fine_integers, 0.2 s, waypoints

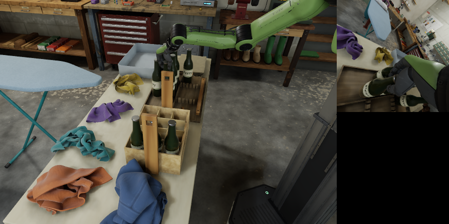R 499 -570 248, -21 -11 -97, 48 -88 0, 21, tips 15 27 124, 24 63 126, 7 63 125, -10 42 57. Base. Camera 815 434 773, -25 -75 -61, -95 31 1
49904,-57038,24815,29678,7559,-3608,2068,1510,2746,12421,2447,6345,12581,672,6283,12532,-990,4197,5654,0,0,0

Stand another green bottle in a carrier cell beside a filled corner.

51976,-55072,27489,29353,8733,-3592,571,1817,5830,11225,2134,4651,11978,569,4786,11832,-989,4265,5589,0,0,0
